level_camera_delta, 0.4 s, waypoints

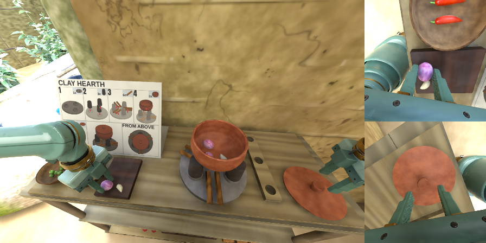R 436 378 170, -1 100 1, -34 1 -94, 48. L -250 423 179, 11 99 -5, 35 1 94, 29. Base. Head 5 41. Camera 1281, 0 66 75, 100 0 0

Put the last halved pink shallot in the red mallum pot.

R500500500 L627407532504531507496 B500500500
